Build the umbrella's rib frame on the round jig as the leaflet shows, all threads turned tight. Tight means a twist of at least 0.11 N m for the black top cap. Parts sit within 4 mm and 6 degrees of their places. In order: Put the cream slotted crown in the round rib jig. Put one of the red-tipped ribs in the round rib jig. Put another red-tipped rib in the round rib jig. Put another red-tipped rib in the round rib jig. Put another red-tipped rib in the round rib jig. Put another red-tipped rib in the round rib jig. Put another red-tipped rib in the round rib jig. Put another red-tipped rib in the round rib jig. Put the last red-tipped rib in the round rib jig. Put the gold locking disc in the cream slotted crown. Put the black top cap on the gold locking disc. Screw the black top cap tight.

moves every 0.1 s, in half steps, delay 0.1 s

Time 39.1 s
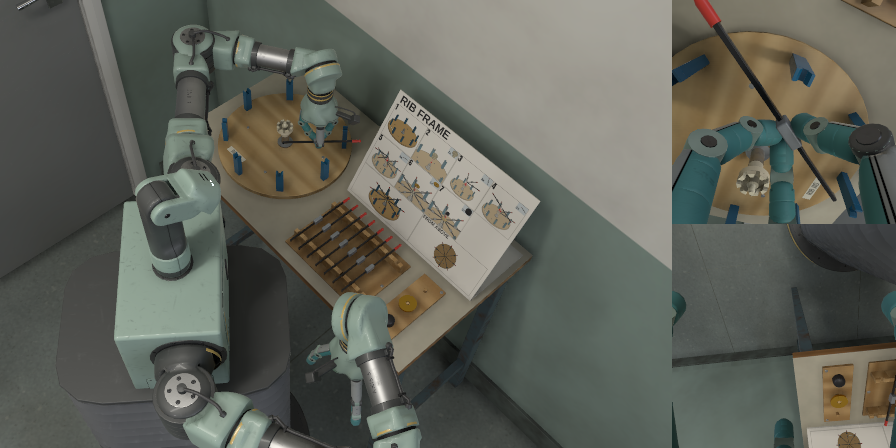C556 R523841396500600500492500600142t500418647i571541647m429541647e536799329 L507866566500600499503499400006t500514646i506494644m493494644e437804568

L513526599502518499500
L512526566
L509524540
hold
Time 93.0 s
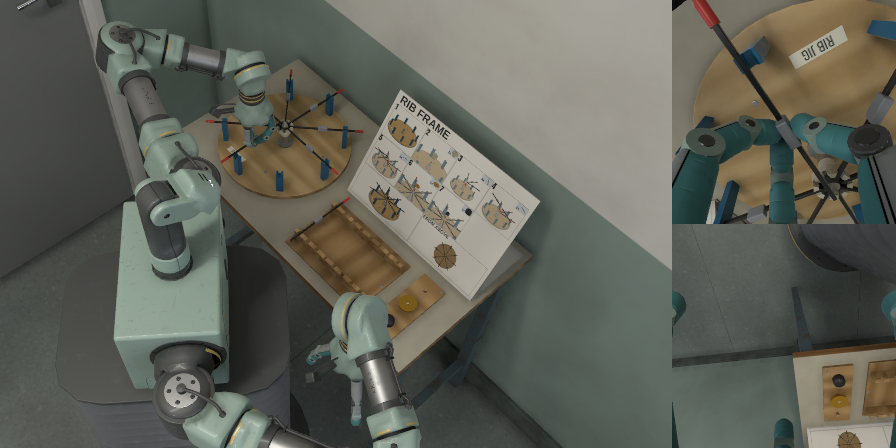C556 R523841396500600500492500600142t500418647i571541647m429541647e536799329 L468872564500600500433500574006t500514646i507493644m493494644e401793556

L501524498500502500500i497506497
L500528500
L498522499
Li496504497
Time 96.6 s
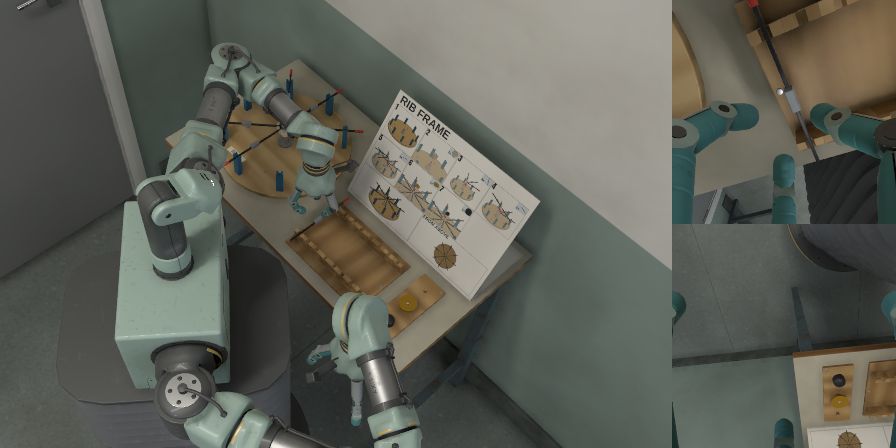C556 R523841396500600500492500600142t500418647i571541647m429541647e536799329 L507879517500600500571500430043t500530647i525485646m474485646e457816567

L503524497
L501510498500504500500
hold
L498498499
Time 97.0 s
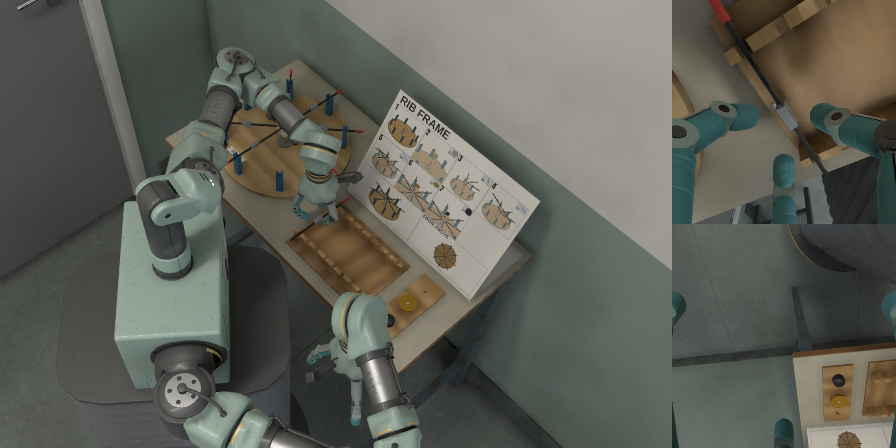C556 R523841396500600500492500600142t500418647i571541647m429541647e536799329 L507882517500600500567500426043t500530647i525485646m474485646e458818566

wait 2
L496514499t500492500i493504500m507504500
L498528499t500488500i490506500m510506500
L498534499t500488500i490506500m510506500
L498528499t500492500i493504500m507504500
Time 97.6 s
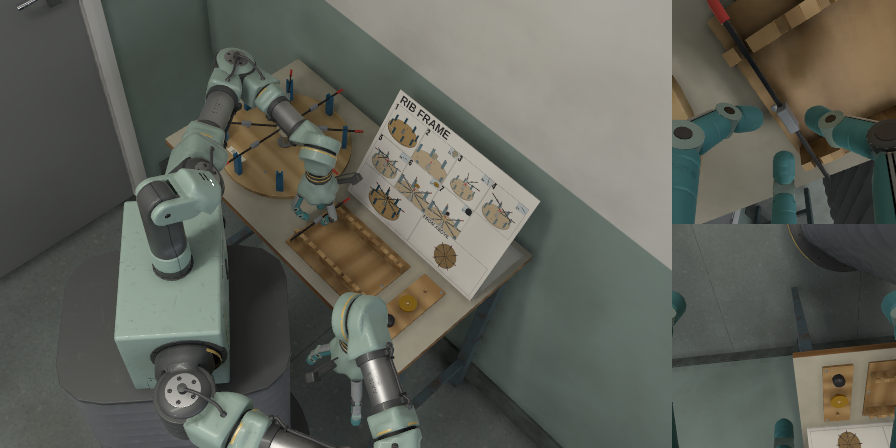C556 R523841396500600500492500600142t500418647i571541647m429541647e536799329 L507885517500600500567500426027t500521647i519489647m481489647e457819566

Lt500496499i495503498m505503498
Lt500497500i498501500m503501500
Lt500498499i498501499m502501499
L499498498t500495498i495503498m505503498
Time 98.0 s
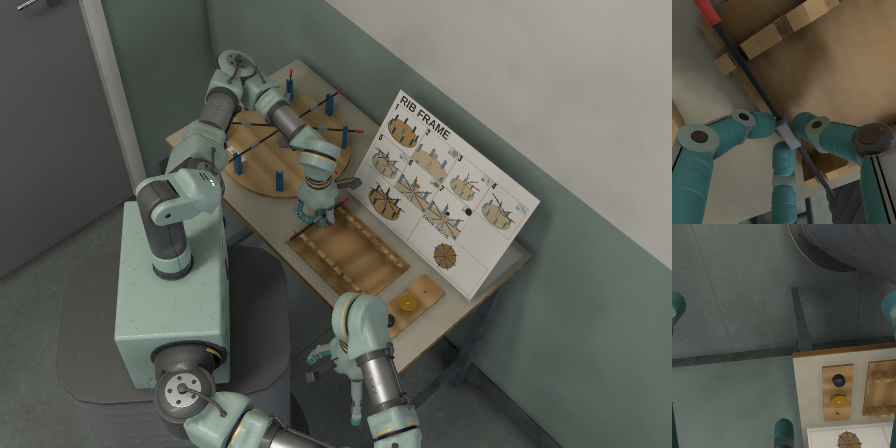C556 R523841396500600500492500600142t500418647i571541647m429541647e536799329 L507888517500600500567500426015t500515647i514492646m487492646e457820566

Lt500493496i491506495m509506495
Lt500492496i491506495m509506495
Li494505497
Li495505497
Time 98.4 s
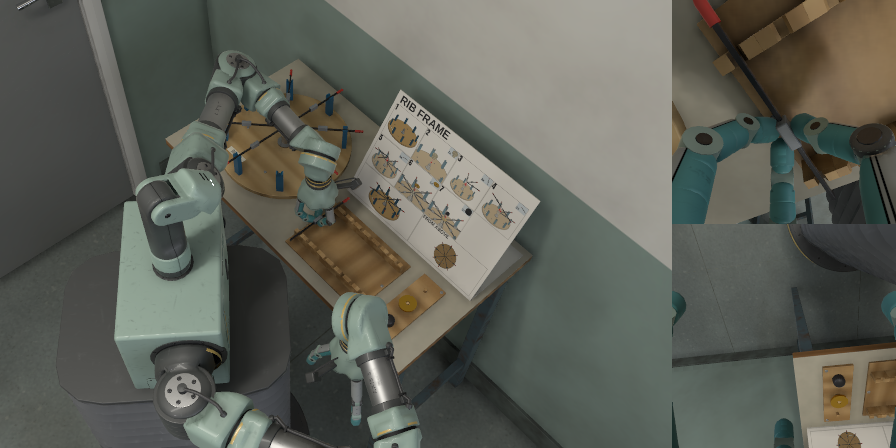C556 R523841396500600500492500600142t500418647i571541647m429541647e536799329 L507888517500600500567500426006t500514646i507494643m493494643e457820566

hold
L499494498
L499476498
L499456498501498498500
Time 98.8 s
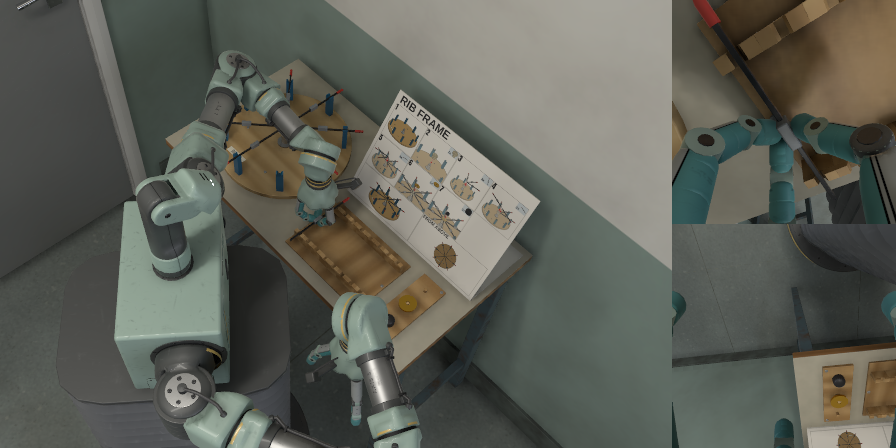C556 R523841396500600500492500600142t500418647i571541647m429541647e536799329 L507887517500600500567500426006t500514646i507494643m493494643e457820566

L498434499500484500500
L499422502500464500500
L504410509500432500500
L506404514500406500500
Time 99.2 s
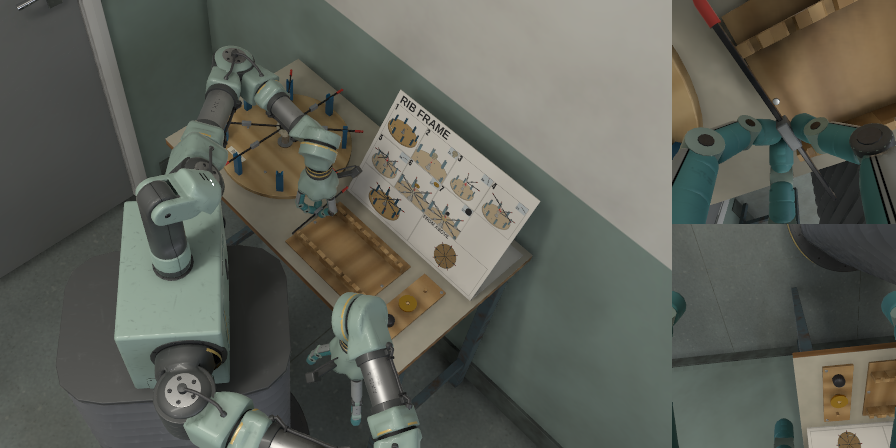C556 R523841396500600500492500600142t500418647i571541647m429541647e536799329 L507876518500600500579500439006t500514646i507494643m493494643e457816567

L508404521500388500500
L509408527500380500500
L509416534500378500500
L509424540500376500500
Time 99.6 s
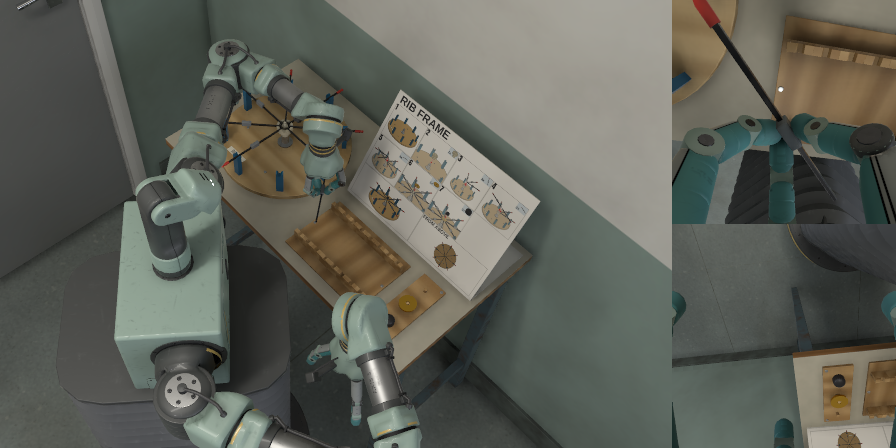C556 R523841396500600500492500600142t500418647i571541647m429541647e536799329 L509860523500600500600500502006t500514646i507494643m493494643e456811567

L508432546500376500500
L506440552500376500500
L502450559500376500500
L496460565500376500500
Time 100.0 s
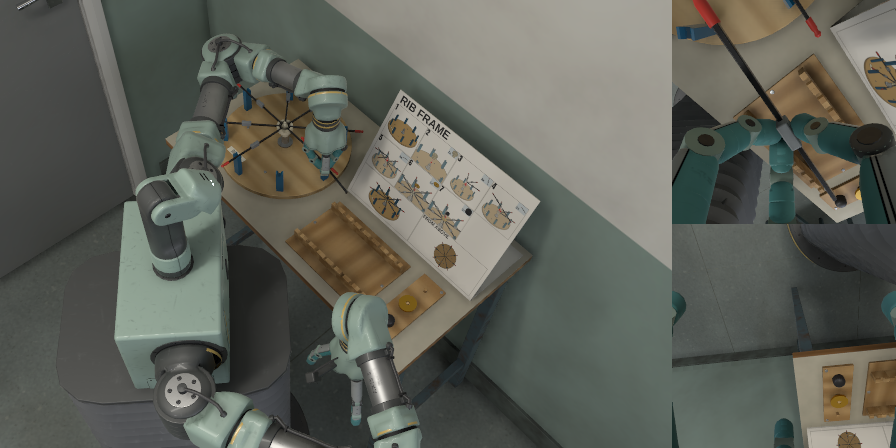C556 R523841396500600500492500600142t500418647i571541647m429541647e536799329 L511850531500600500573500569006t500514646i507494643m493494643e453808568

L486474569500376500500
L476488568500378500500
L467504565502378501500
L458516561502378501500e430464499
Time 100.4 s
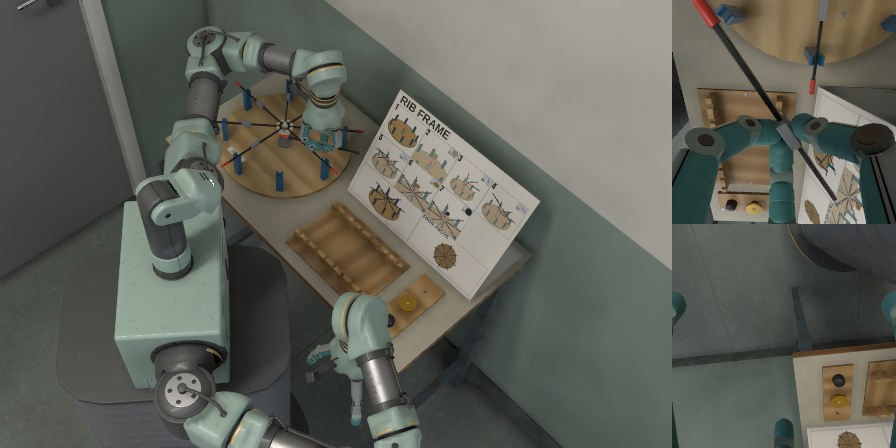C556 R523841396500600500492500600142t500418647i571541647m429541647e536799329 L508847543500600500509500600006t500514646i507494643m493494643e443803568

L450528552500376500500e426468496
L446536545500376500500
L441544537500376500500
L437554530500376500500
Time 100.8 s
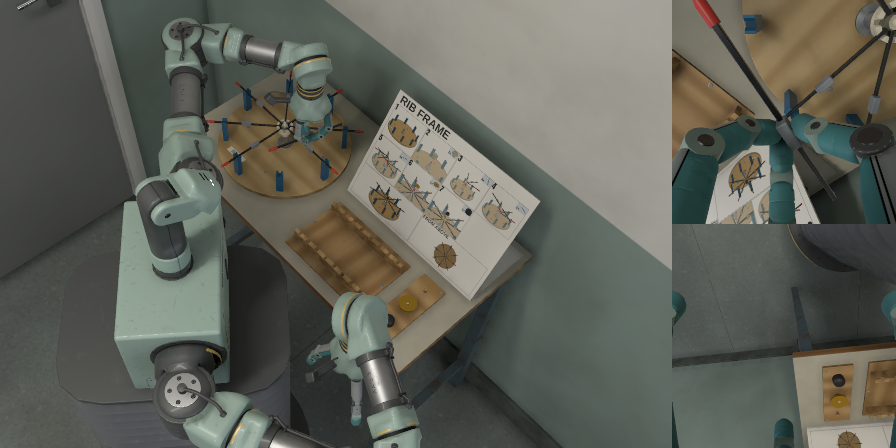C556 R523841396500600500492500600142t500418647i571541647m429541647e536799329 L499853552500600500440500580006t500514646i507494643m493494643e430797567

L437560524500380500500
L439562518500388500500
L449558512500406500500
L459554507500424500500
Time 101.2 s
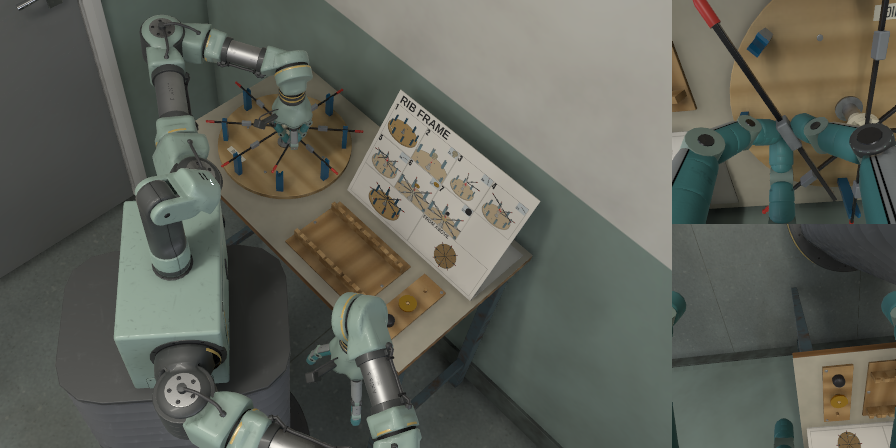C556 R523841396500600500492500600142t500418647i571541647m429541647e536799329 L489864556500600500404500527006t500514646i507494643m493494643e420795564

L472546502500452500500
L482536499
L490520497500492500500
L494508498
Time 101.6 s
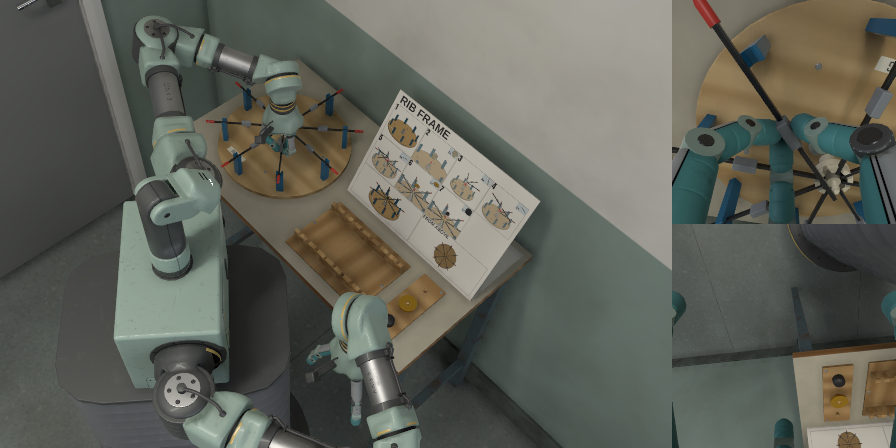C556 R523841396500600500492500600142t500418647i571541647m429541647e536799329 L486871556500600500400500506006t500514646i507494643m493494643e418795563

hold
hold
hold
L499508498e501510502
L501520498
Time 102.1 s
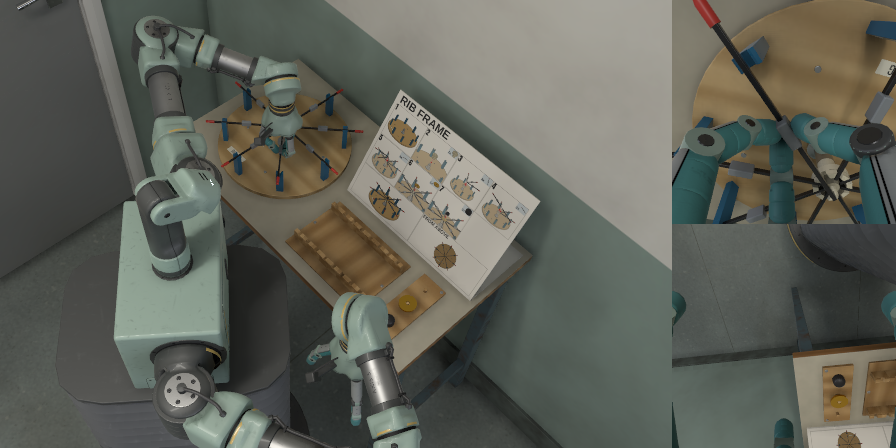C556 R523841396500600500492500600142t500418647i571541647m429541647e536799329 L485872556500600500400500505006t500514646i507494643m493494643e418795563

L501530498
L501528498
L499518498
hold
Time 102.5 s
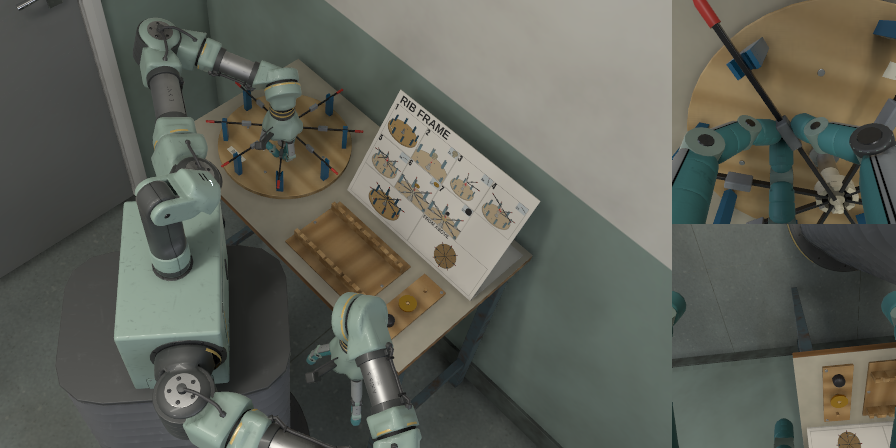C556 R523841396500600500492500600142t500418647i571541647m429541647e536799329 L486877556500600500400500505006t500514646i507494643m493494643e419797564

L496500499
hold
hold
hold
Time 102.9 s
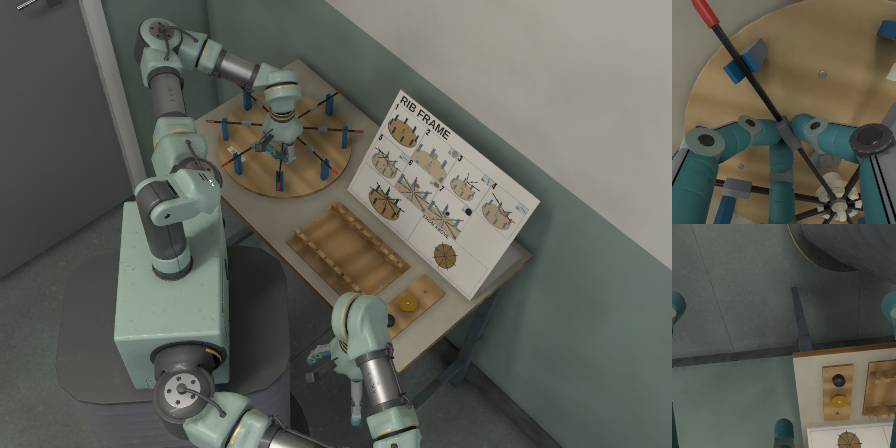C556 R523841396500600500492500600142t500418647i571541647m429541647e536799329 L486877556500600500400500506006t500514646i507494643m493494643e419797564

Lt500495498i497503498m503503498
L499496498t500498499i499501499m501501499
Lt500501500i501500500m499500500
Lt500502500i502499500m498499500
Lt500503500i503499500m497499500
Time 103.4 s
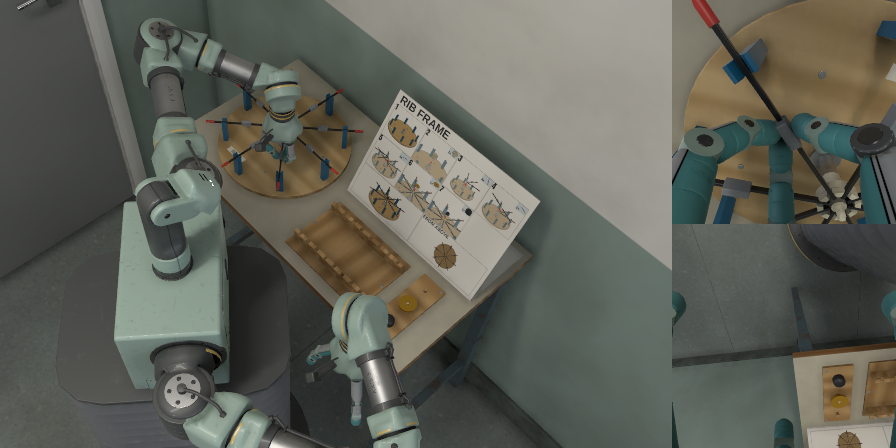C556 R523841396500600500492500600142t500418647i571541647m429541647e536799329 L486877556500600500400500505008t500516646i508493643m493493643e419797564

L499494498t500504499i504498500m496498500
L499480498t500512500i514494502m486494502
L499464496t500520501i521490503m479490503
L508456486501502498500t500522501i524488503m476488503
